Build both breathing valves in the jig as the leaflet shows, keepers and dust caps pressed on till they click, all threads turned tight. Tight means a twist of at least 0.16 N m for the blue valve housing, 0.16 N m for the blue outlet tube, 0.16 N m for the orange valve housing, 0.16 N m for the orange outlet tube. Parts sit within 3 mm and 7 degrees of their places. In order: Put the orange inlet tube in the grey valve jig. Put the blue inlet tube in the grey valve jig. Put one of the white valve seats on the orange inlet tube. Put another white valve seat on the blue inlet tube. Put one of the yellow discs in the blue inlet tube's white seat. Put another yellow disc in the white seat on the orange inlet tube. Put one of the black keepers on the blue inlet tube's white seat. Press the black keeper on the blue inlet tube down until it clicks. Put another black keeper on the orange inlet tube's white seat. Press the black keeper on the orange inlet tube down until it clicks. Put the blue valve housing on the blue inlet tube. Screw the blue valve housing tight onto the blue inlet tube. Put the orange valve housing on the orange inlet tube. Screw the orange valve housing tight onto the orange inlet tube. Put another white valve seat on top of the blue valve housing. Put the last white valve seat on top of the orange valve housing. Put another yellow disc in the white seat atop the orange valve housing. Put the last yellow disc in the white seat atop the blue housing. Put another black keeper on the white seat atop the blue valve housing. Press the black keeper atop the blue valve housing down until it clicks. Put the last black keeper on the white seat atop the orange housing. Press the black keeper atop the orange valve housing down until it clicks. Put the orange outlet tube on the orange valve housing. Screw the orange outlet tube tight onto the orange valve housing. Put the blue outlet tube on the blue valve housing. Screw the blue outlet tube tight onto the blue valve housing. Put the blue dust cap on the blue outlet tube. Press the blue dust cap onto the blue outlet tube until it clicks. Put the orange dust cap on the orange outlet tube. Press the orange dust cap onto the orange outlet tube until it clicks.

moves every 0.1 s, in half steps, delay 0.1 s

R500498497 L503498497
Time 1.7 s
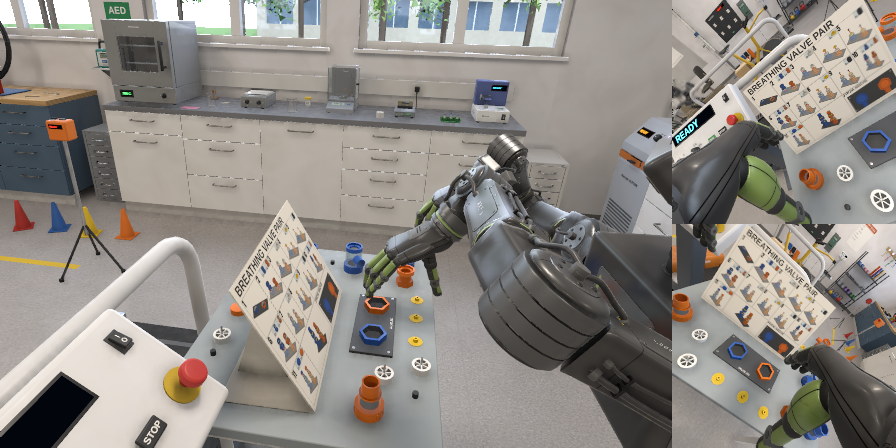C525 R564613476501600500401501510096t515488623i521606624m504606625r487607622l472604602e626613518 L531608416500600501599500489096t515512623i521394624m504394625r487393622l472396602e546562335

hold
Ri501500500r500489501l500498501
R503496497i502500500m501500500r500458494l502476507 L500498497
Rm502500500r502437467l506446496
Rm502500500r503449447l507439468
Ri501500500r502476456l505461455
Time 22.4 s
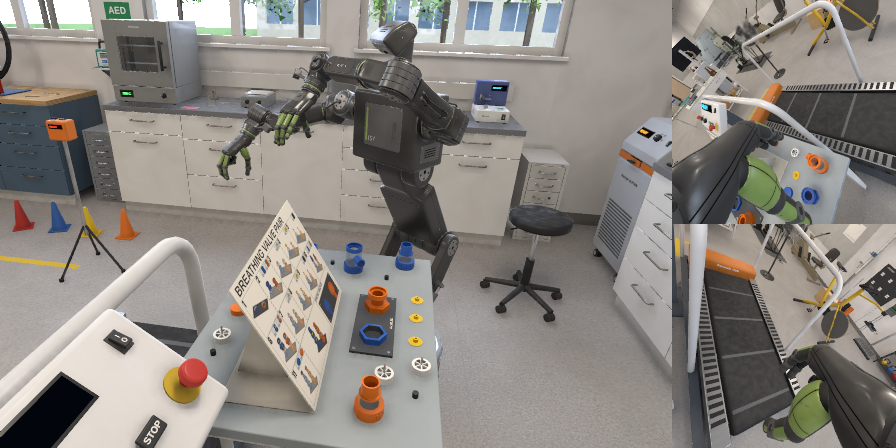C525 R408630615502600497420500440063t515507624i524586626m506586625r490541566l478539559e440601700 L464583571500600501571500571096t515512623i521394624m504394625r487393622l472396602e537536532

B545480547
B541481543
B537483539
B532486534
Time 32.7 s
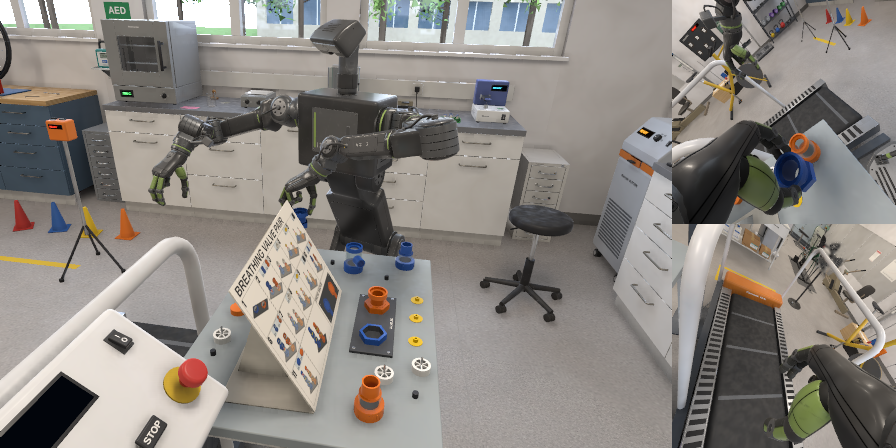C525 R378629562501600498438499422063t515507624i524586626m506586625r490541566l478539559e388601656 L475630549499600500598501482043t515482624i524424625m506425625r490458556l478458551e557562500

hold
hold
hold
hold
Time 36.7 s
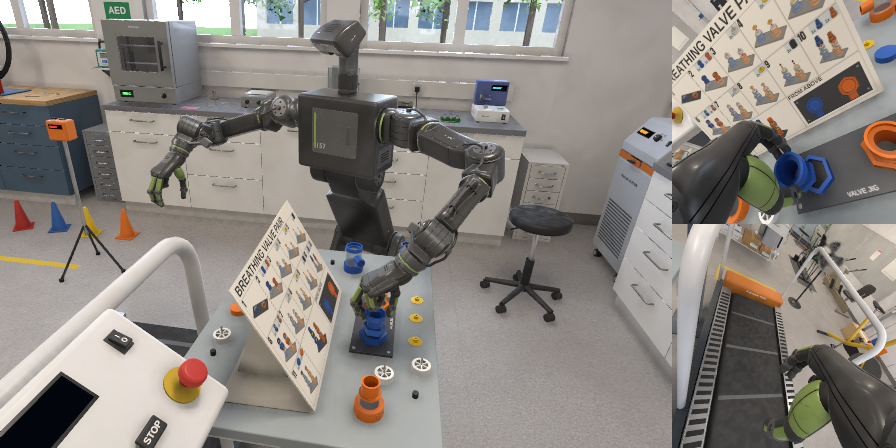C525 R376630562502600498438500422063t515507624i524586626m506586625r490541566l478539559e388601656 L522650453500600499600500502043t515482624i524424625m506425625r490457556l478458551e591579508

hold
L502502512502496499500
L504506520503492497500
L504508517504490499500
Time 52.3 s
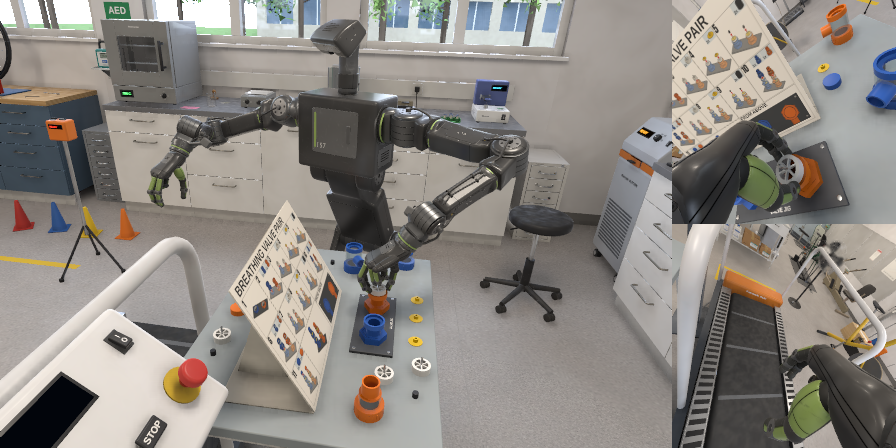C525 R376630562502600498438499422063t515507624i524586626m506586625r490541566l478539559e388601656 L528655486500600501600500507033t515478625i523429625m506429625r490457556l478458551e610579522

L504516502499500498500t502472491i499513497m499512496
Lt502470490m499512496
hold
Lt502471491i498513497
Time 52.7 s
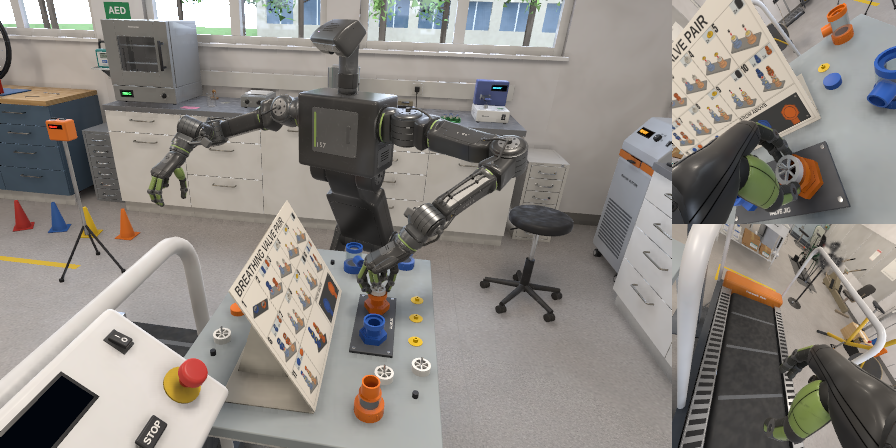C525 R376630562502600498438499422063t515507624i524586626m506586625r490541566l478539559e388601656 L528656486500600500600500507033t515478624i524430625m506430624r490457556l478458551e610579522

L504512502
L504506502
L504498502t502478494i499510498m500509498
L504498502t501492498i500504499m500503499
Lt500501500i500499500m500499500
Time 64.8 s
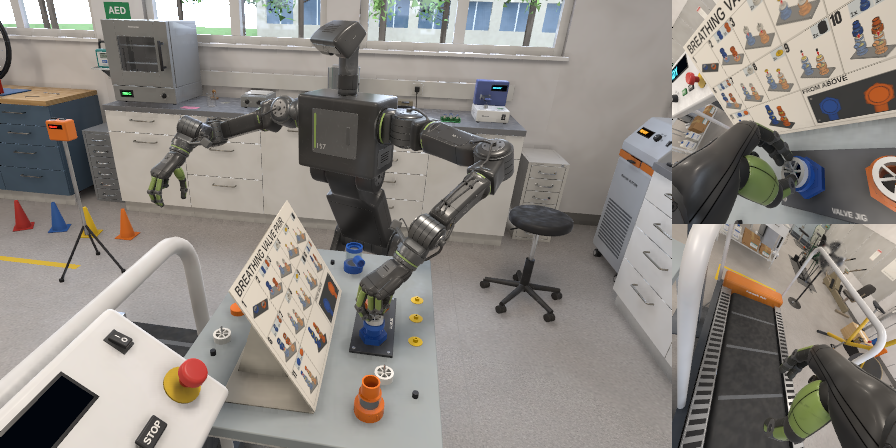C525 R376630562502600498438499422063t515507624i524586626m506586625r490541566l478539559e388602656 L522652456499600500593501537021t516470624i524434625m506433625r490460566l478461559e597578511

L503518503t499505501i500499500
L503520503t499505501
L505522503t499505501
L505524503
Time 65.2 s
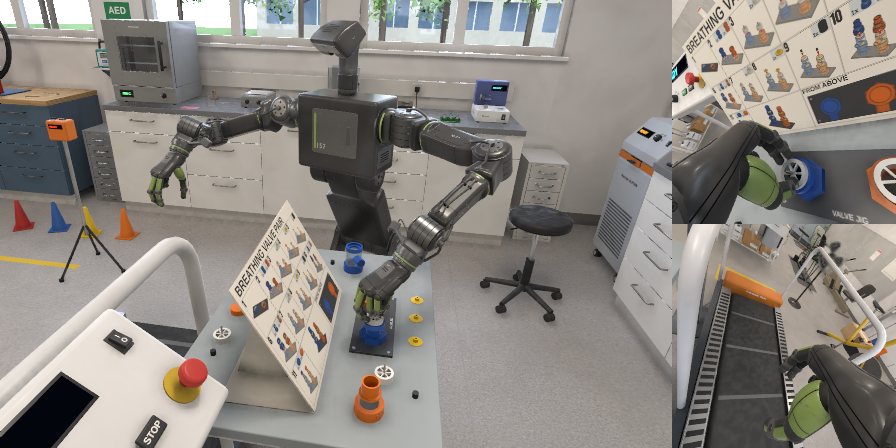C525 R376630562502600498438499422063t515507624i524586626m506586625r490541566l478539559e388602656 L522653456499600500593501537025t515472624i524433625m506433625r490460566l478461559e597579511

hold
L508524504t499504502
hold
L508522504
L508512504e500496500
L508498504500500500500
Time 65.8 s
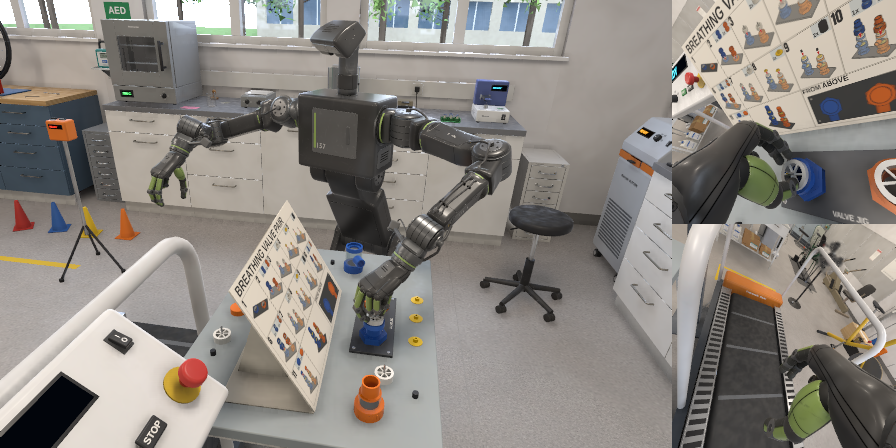C525 R376630562502600498438499422063t515507624i524586626m506586625r490541566l478539559e388601656 L522653456500600500593500537025t515473625i524433625m506433625r490460566l478461559e596578511

L505480503
L503462503t500500499
L503454503t501498499
L501462504t501497499
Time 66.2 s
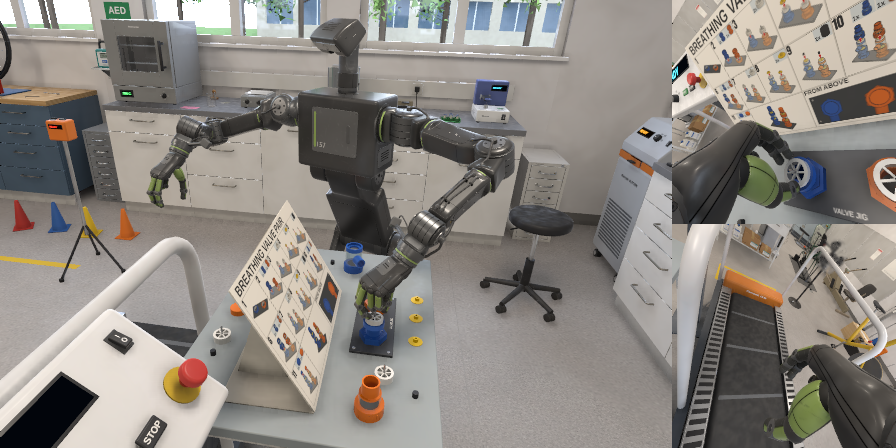C525 R376630562502600498438500422063t515507624i524586626m506586625r490541566l478539559e388601657 L523648456500600500593500537028t514476625i524433625m506433625r490460566l478461559e598576512

L500476503
hold
hold
hold
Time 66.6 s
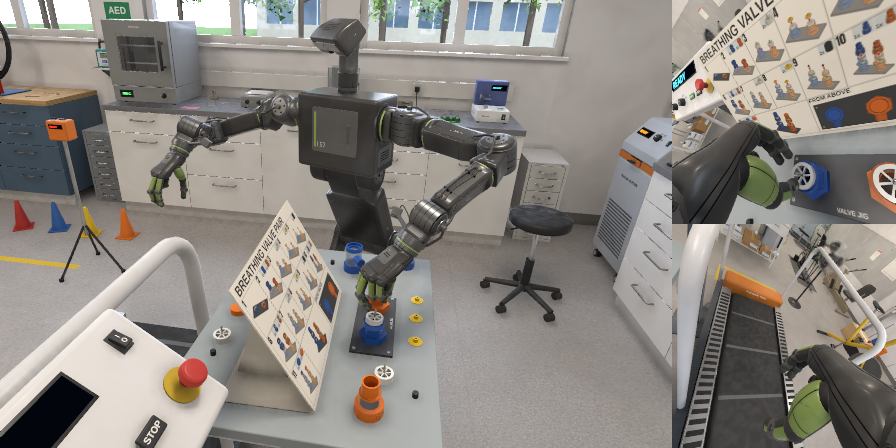C525 R376630562502600498438500422063t515507624i524586626m506586625r490541566l478539559e388601656 L523644456500600500593500537026t515474624i524433625m506433625r490460566l478461559e599575512

hold
Lt500504501i500494502m500504498
L501498502t500516502i498482503m499516486
Lt500529501i497470501m499521469
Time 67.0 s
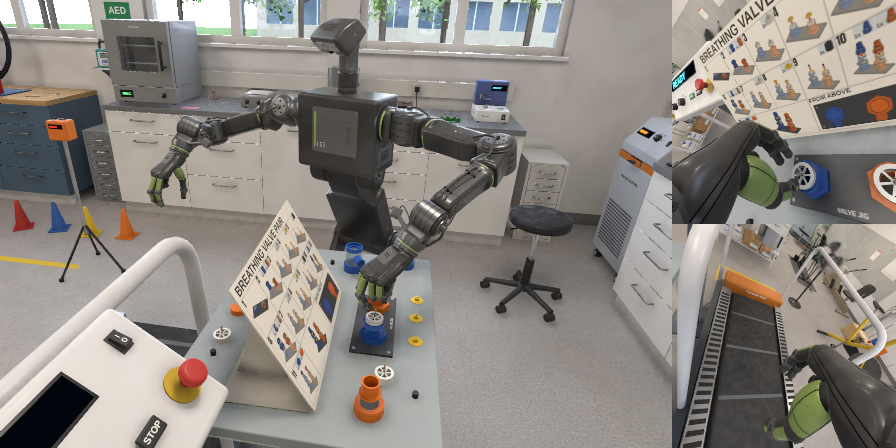C525 R376630562502600498438499422063t515507624i524586626m506586625r490541566l478539559e388601657 L523644456500600500593500537031t515478626i524426627m505439621r490460566l478461559e599575512

Lt500533498i493469497m500518458
Lt500524497m501508465
Li495491497m501502483
Lm501501494
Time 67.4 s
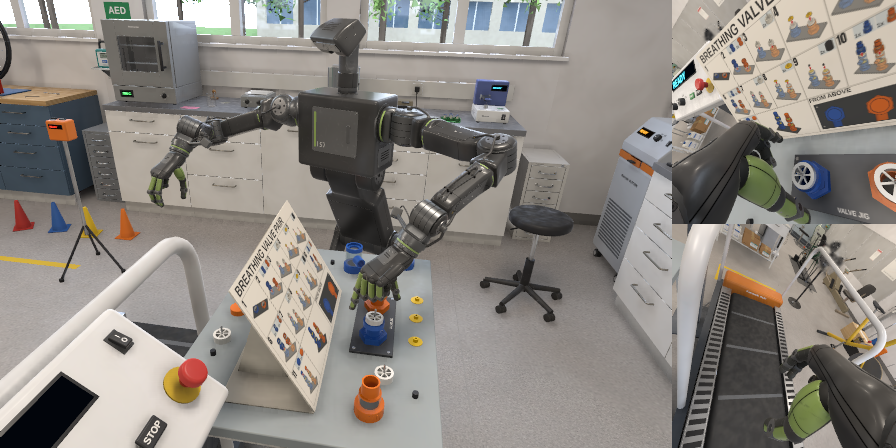C525 R376630562502600498438500422063t515507624i524586626m506586625r490541566l478539559e388601657 L523644456500600500593500537070t515511623i517395624m506457577r490460566l478461559e599575512

Lm500500497
L504496502t500495501i499505501
L520494499500492500500t500484501i499511502
L540492496500480500500t500485500i499513501
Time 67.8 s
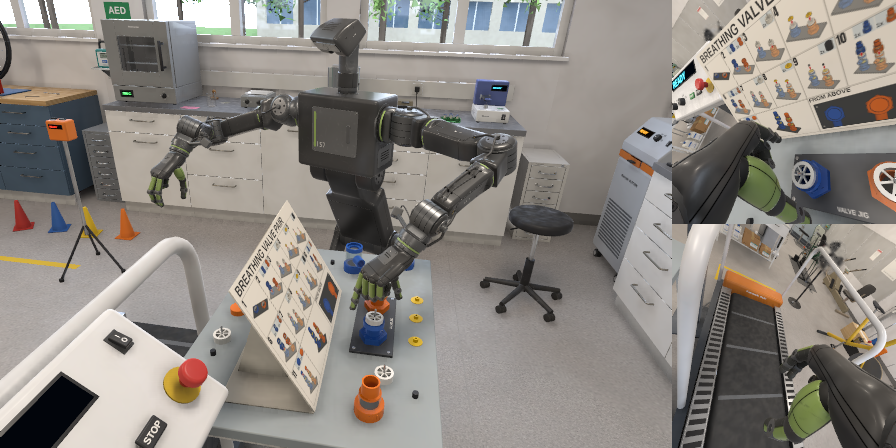C525 R376630562502600498438500422063t515507624i524586626m506586625r490541566l478539559e388601657 L524644456500600500592500539062t515506624i515401625m506457574r490460566l478461559e600575513

L563504492500468500500t500488496i500513495
L580520491500462500500t500491490i500510491
L586532492500460500500t500489484i501512483
L580540491500462500500t501490486i501509486
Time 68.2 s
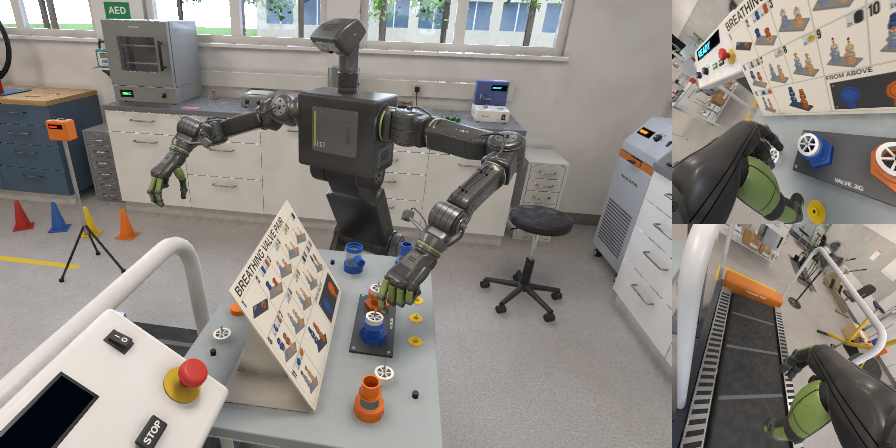C525 R376630562502600498438499422063t515507624i524586626m506586625r490541566l478539559e388601657 L540648454500600500579500562037t516489615i515418616m506457574r490460566l478461559e609575520

L566554492499468498500t500491498i501508499m500500499r500500499
L547566495499478498500t500497497i500502498m500499500
L526558497500488500500t500492498i501508496m500500499r500500498l500500499
L510542500t501482492i503518488m500500497r500500497l501500497
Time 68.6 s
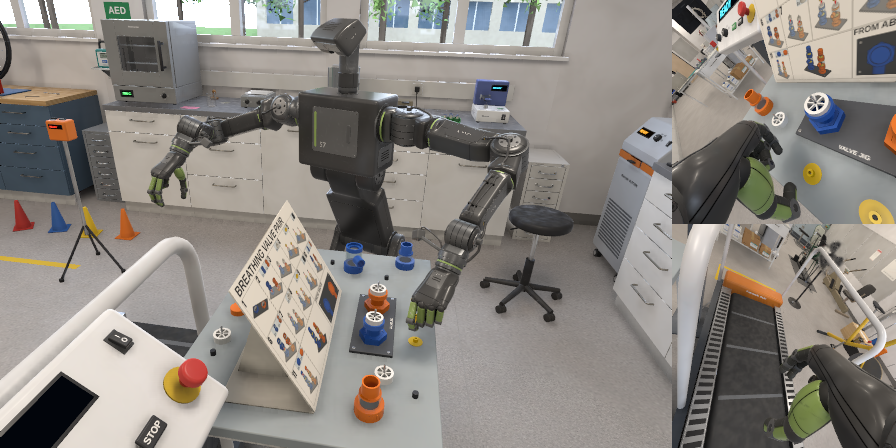C525 R376630562502600498438500422063t515507624i524586626m506586625r490541566l478539559e388601656 L551661452500600500566500575024t516480608i516426608m506456574r490460565l478461559e610578522

L503520503t500502498i500497499m500500501r500500501l500500501
Lt500508500
L500498503i498488504m500500502l500500502
hold
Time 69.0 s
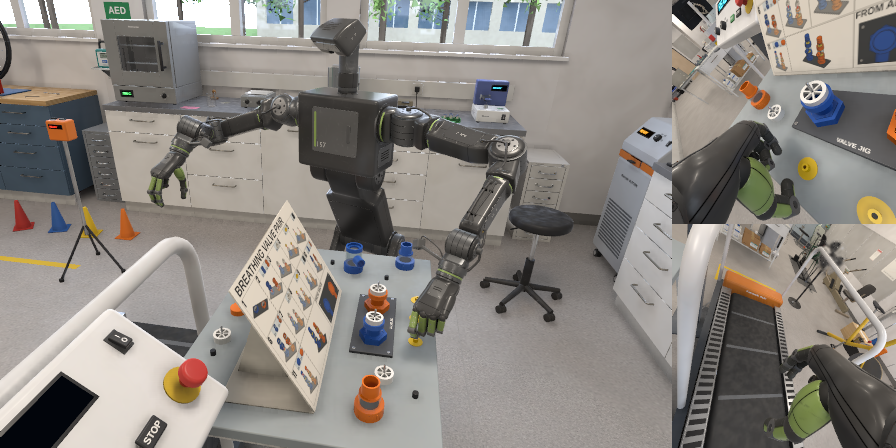C525 R376630562502600498438499422063t515507624i524586626m506586625r490541566l478539559e388601656 L551664452500600500566500575026t516481606i516424607m506456574r490460566l478461560e609579521

L498500501
L492512506e492496491
L486524514t500497500i500503500
L487528513i500503499m500500499r500500499l500500499
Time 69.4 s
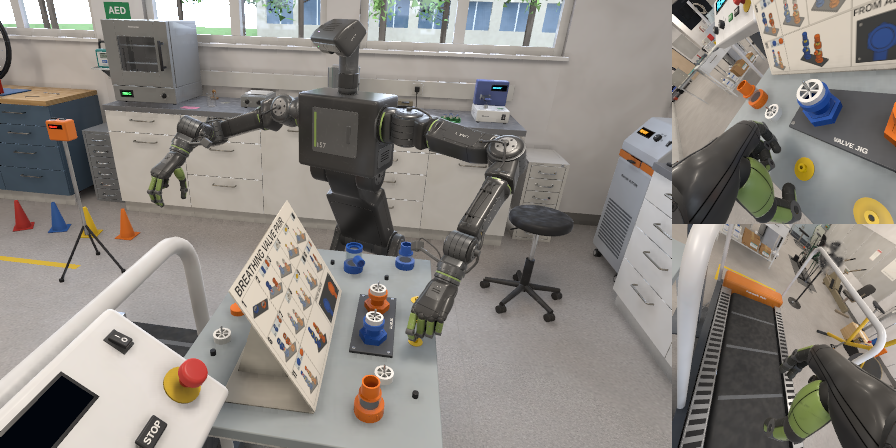C525 R376630562502600498438500422063t515507624i524586626m506586625r490541566l478539559e388601656 L550667453500600500566500575027t516482607i516424608m506457574r490460566l479461560e608578520

L492532509499498498500i500502500m501500500r500500499l501500500
L497532505i500502500
L500524503t501500500i500500501m500500501r500500501
L500512503t500499499i500502499m500500499r500500499l500500499
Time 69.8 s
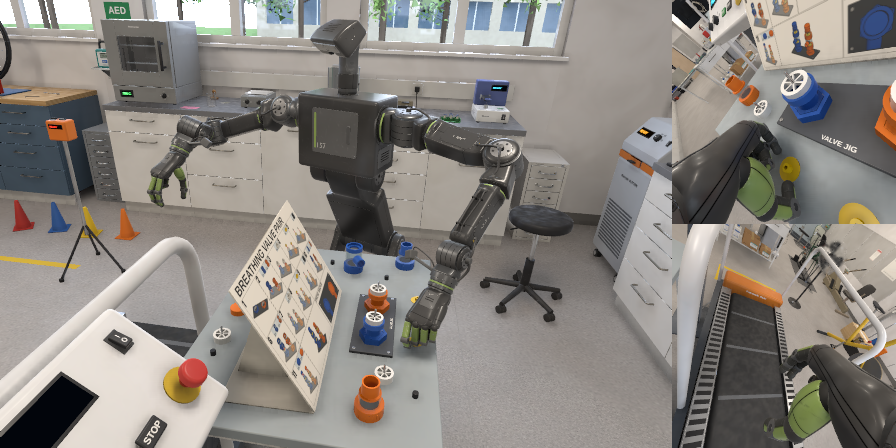C525 R376630562502600498438499422063t515507624i524586626m506586625r490541566l478539559e388601656 L548674454501600500566500575023t516480607i516427608m507457574r490460566l479461559e605580517

L500502503t501500500i500499500m499500500r500500501l499500500
Li500499500
Lt501495501i501504501m500500501r500500501l500500501
Lt500495500i500504501
Li500505501
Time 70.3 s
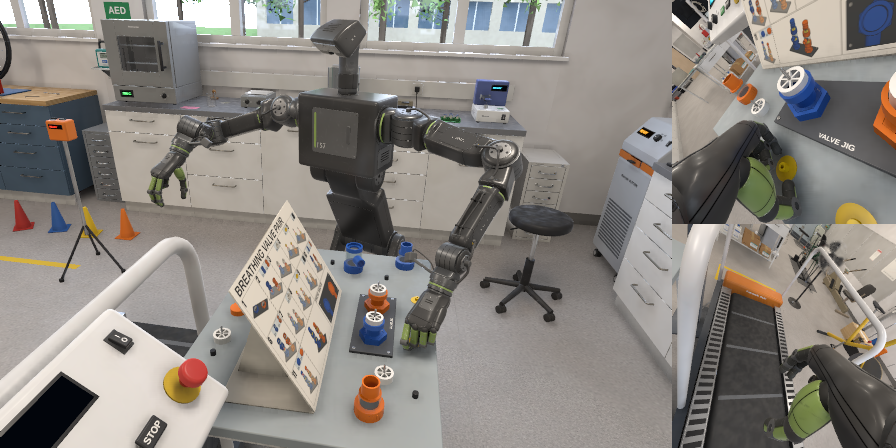C525 R376630562502600498438499422063t515507624i524586626m506586625r490541566l478539559e388601656 L548674454500600500566500576020t517477607i517429607m506457574r490460566l478461560e605581517

Lt500498500i500505500
Li500505500
Lt500502499i500501499r500500499
Lt500498498i501503498m500500497r500500497l500500498
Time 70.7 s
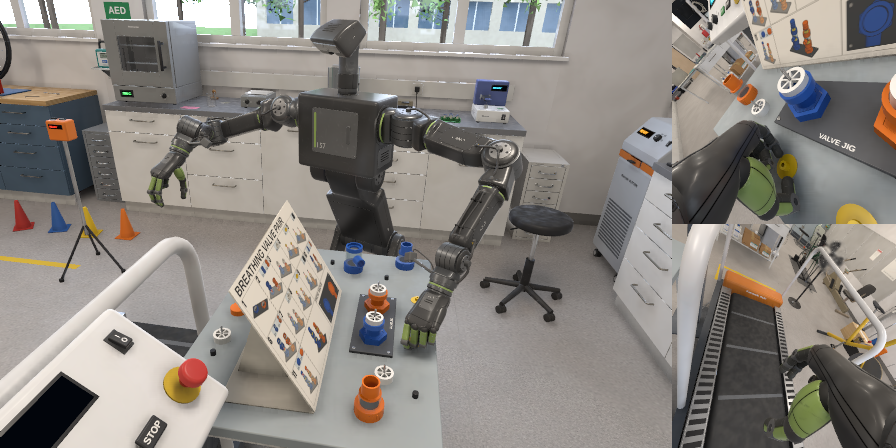C525 R376630562502600498438500422063t515507624i524586626m506586625r490541566l478539559e388601656 L548674454500600500566500575016t517476607i517433608m506457574r490460566l479461560e605581517

Ll501500497
Lt500496499i500503499m500500497r500500497
Li500504499m500500497r500500497l501499497
Lm500500497r500500497
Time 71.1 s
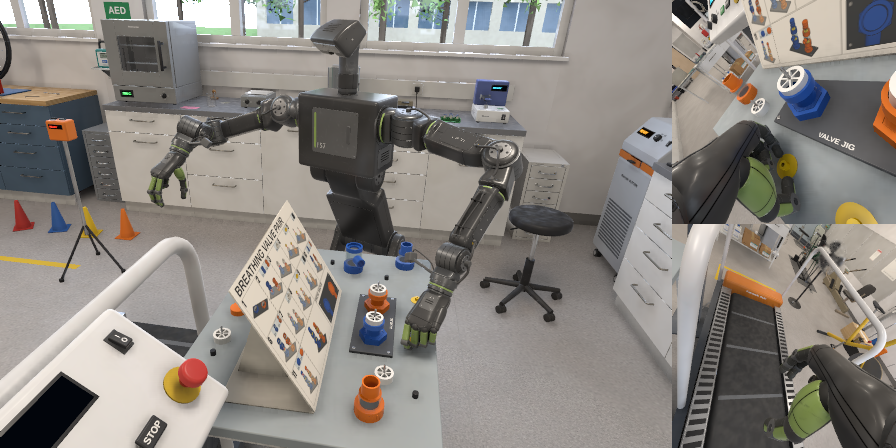C525 R376630562502600498438499422063t515507624i524586626m506586625r490541566l478539559e388601656 L548674454500600500566500575016t517475606i517432607m506457571r490460563l479461557e605581517

Lm500500497r500500497l500500498
Lm500500497r500500497l500500498
L501494502
L500474500m500500497r500499498l500499498
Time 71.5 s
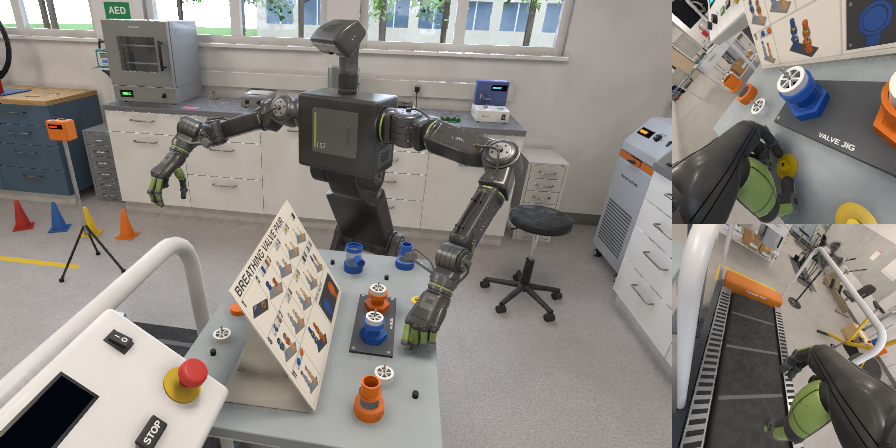C525 R376630562502600498438500422063t515507624i524586626m506586625r490541566l478539559e388601656 L548674454501600500566500575016t517475606i517432608m506457567r490460559l479460554e605580518

L496450501500502500500
L481428502500510500500t500498499i501503499m500499499r499498499
L463418502500518500500t500499499m500499501r499499501l500500501
L439422501500530500500m500500502
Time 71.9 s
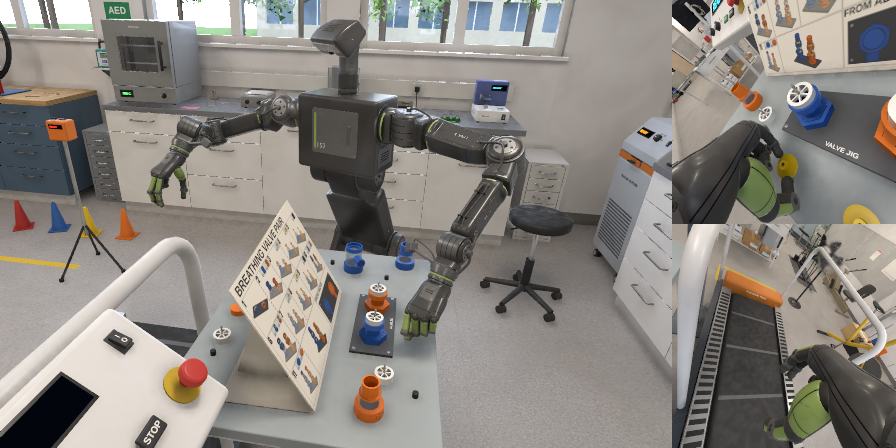C525 R377630562502600498438499422063t515507624i524586626m506586625r490541566l478539559e388601656 L546663454501600499569500572016t517475606i517432608m506456565r490458558l479459553e608577520

L423430501500538500500i500503499r500500502
L418436500500540500500l501500501e462486466
L420444501500538500500e457488466
L443482500500528500500e462498472
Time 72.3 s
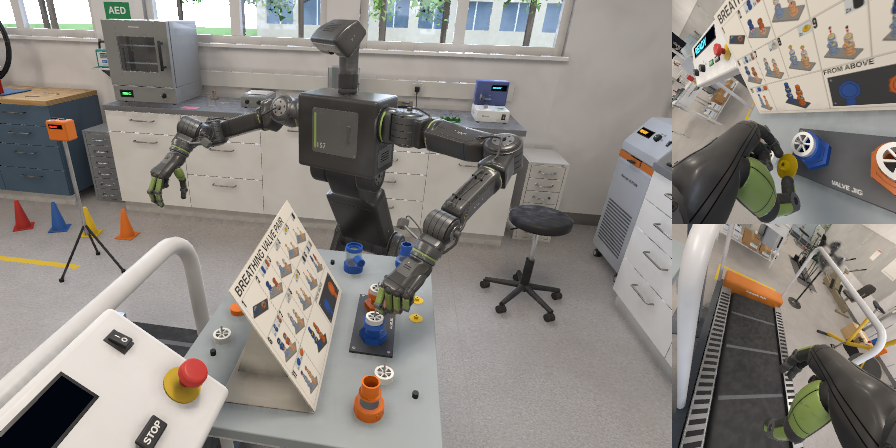C525 R376630562502600498438500422063t515507624i524586626m506586625r490541566l478539559e388601656 L527647454501600499588500547016t517475606i517432608m506456567r490458560l479459554e601575514

L470520501501516502500e471508480
L490522503501508502500
L500506503500502500500
L501498502
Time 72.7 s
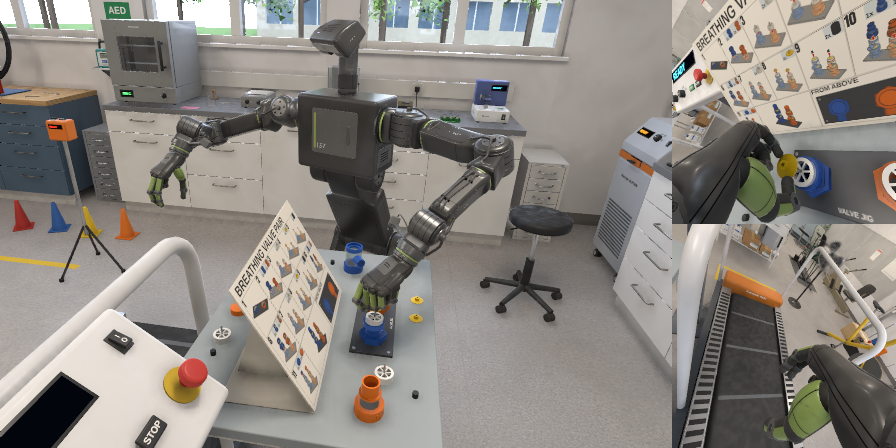C525 R376630562502600498438500422063t515507624i524586626m506586625r490541566l478539559e388601656 L523650454501600500592499540016t517475606i517432608m506456567r490458560l479459554e597576511

hold
hold
L502500506500500503500
L504502512
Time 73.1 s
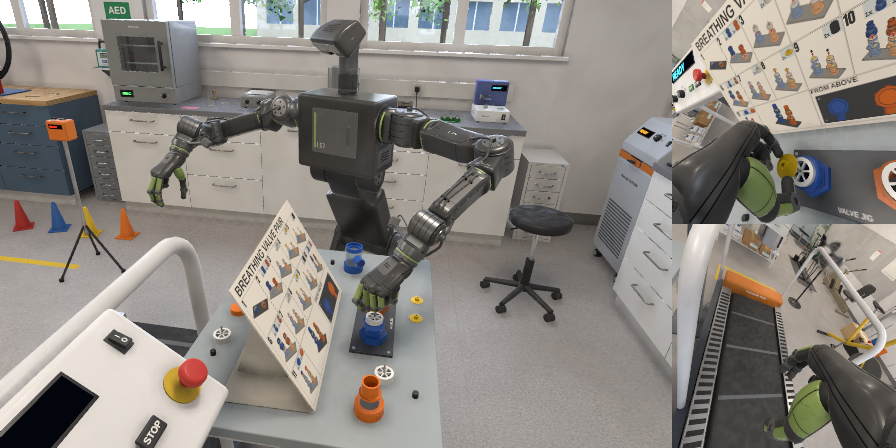C525 R376630562502600498438500422063t515507624i524586626m506586625r490541566l478539559e388601656 L523650454500600500592500540016t517475606i517432608m506456567r490458560l479459554e597576511

L503504510
L501506504
L501508502
L501508502
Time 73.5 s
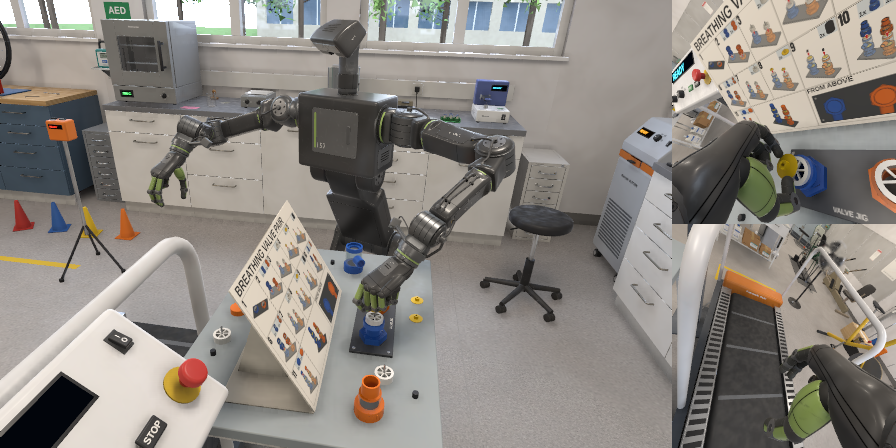C525 R376630562502600498438499422063t515507624i524586626m506586625r490541566l478539559e388601656 L523652455500600500592501540016t517475606i517432608m506456567r490458560l479459554e598576512

L501512502
L501518502
L501520502
L500518503
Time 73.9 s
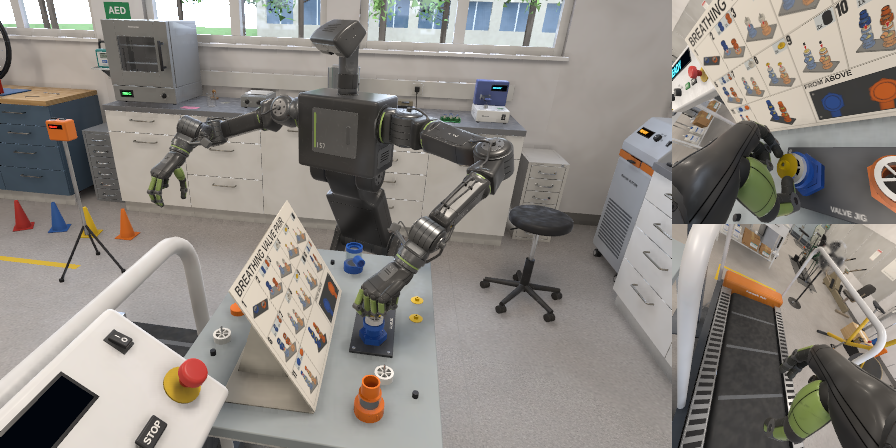C525 R376630562502600498438499422063t515507624i524586626m506586625r490541566l478539559e388601656 L523656456500600500591500540016t517475606i517432608m506456567r490458560l479459554e597578511

L500508503
L501502502
hold
hold
